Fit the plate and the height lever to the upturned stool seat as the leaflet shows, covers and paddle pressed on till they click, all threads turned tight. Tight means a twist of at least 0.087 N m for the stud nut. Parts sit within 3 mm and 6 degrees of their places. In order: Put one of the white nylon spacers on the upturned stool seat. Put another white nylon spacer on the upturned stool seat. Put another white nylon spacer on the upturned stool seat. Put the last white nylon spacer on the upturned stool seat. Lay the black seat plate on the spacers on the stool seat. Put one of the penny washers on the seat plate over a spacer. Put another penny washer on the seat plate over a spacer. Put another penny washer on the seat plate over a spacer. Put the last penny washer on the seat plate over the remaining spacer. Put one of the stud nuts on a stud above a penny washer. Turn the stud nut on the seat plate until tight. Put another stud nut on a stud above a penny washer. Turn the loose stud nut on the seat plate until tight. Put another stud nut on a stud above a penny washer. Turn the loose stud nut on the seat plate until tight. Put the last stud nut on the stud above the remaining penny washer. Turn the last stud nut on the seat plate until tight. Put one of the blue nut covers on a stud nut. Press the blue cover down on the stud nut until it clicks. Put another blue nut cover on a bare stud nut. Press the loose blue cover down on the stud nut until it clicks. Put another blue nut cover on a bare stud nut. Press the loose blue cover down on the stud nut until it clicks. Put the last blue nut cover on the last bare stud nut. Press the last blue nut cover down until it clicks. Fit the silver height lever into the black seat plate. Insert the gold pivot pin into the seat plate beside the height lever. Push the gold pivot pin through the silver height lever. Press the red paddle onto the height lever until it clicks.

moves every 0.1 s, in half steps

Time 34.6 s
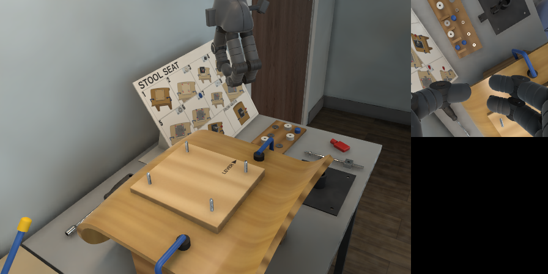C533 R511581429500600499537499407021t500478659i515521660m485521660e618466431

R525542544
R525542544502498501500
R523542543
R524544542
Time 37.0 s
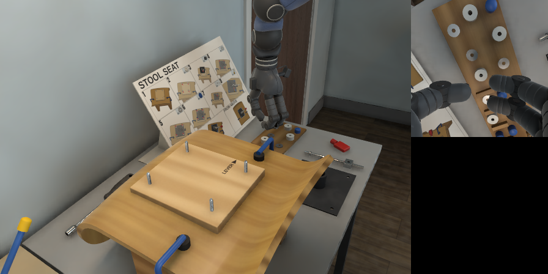C533 R536640480500600500543500410021t500478659i515521660m485521660e622489445

R504520505
R503510502
hold
R501496498
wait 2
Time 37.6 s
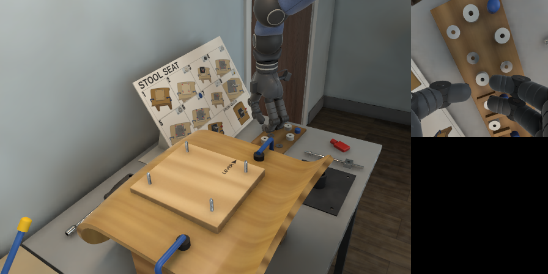C533 R537642480500600500543500410021t500478659i515521660m485521660e622491446

hold
hold
R501494498
hold
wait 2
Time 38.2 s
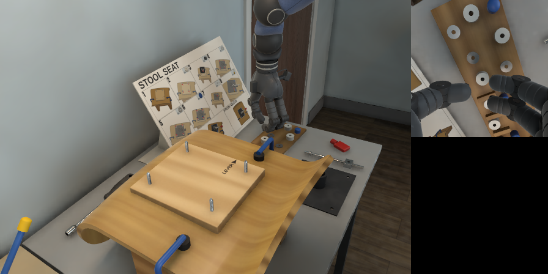C533 R536642480500600500543500410021t500478659i515521660m485521660e622490446

R500516493501496498500
R499534490501494498500
R498542492500492500500
R499540495500494500500
